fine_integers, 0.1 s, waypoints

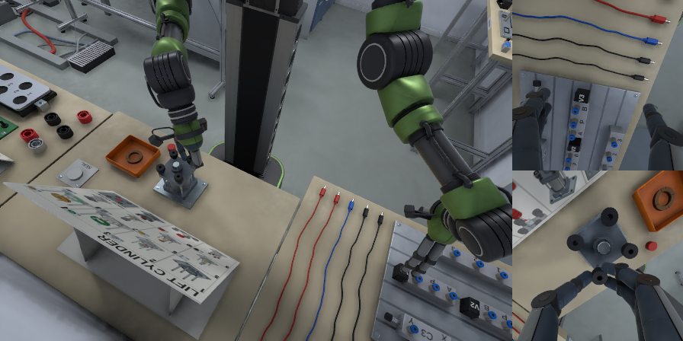R 447 11 138, -3 -5 -100, -59 -81 6, 12, tips 0 -15 145, 12 14 146, -12 15 147. L 442 593 141, 0 0 -100, -100 0 0, 126, tips 0 75 145, 12 -74 147, -12 -74 147. Base. Camera 807 267 726, -56 -12 -82, -35 93 10
44745,1083,13789,29287,-9546,-234,1218,0,-1486,14474,1151,1387,14650,-1152,1498,14668,44189,59344,14052,22198,-22186,1,12610,0,7519,14543,1151,-7410,14652,-1152,-7410,14652,0,0,0

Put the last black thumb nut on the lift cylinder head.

44759,941,12882,29291,-9541,-229,0,0,-576,14146,1151,599,14359,-1152,660,14380,44189,59288,14098,22198,-22187,2,12610,0,7519,14542,1152,-7410,14652,-1151,-7410,14652,-32,-42,-1
